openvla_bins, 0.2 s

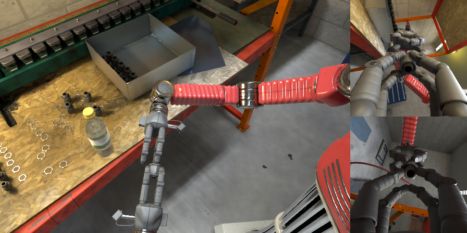R -71 124 721, -12 84 -52, 19 -50 -85, 16, tips 18 -13 145, 18 19 147, -18 5 146, -18 -5 146. L -57 157 705, 10 -88 47, 11 -46 -88, 4, tips 20 7 146, 18 -13 147, -18 -9 146, -18 11 147. Camera 816, -1 -62 -79

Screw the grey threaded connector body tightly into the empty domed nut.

128 128 128 128 128 128 2 128 128 128 128 128 128 128 128 128 128 128 128 128 128 128 128 128 128 70 128 143 129 128 114 130 128 112 130 128 143 130
